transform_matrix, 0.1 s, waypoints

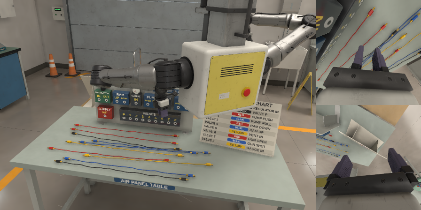R 326 -402 525, 0 0 -100, 0 -100 0, 94. L 353 85 182, -1 -15 -99, -100 2 1, 26. Base. Camera -764 652 828, 82 -39 -43, -42 -91 3
right matrix: 1.000 -0.001 -0.001 0.326 -0.001 -1.000 -0.001 -0.402 -0.001 0.001 -1.000 0.525; gripper: 0.094
left matrix: -0.021 -1.000 -0.010 0.353 -0.988 0.022 -0.154 0.085 0.154 0.006 -0.988 0.182; gripper: 0.026
base: 0.000 0.000 0.000

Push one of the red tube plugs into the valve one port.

right matrix: 1.000 -0.001 0.000 0.326 -0.001 -1.000 0.000 -0.402 0.000 0.000 -1.000 0.526
left matrix: -0.105 -0.994 -0.013 0.349 -0.985 0.106 -0.137 0.077 0.138 -0.002 -0.990 0.167
base: 0.000 0.000 -0.001
